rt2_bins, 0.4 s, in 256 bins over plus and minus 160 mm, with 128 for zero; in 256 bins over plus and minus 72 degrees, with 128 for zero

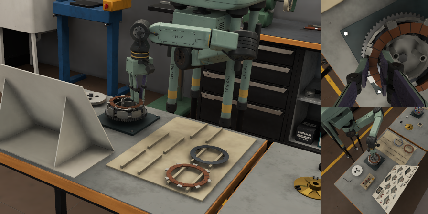R 578 -31 83, 0 0 -100, 90 -43 0, 17. Base. Camera 1826 771 655, -80 -45 -38, -51 86 5

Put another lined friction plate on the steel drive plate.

0 127 128 124 128 128 128 186 128 128 128
